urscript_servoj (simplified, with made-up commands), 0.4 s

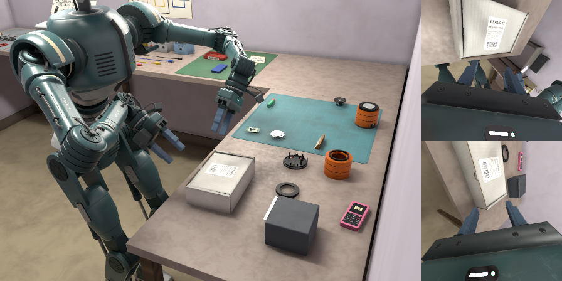R joints 68 30 -110 141 5 -105 17, 349 -79 141, 77 5 -63, 63 4 77, 60. L joints 69 42 -78 101 103 -67 51, 428 63 165, -14 -58 -81, 4 -82 58, 60. Torso joints 441. Base. Camera 924 -888 738, -42 76 -49, 89 46 -5
right: servoj([1.1790, 0.5152, -1.9285, 2.4568, 0.0938, -1.8286, 0.2954])
right: rq_move(117)
left: servoj([1.2080, 0.7411, -1.3594, 1.7664, 1.7904, -1.1635, 0.8960])
left: rq_move(117)
set_torso([0.441])
set_base([0.000, 0.000, 0.0000])

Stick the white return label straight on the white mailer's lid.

halt
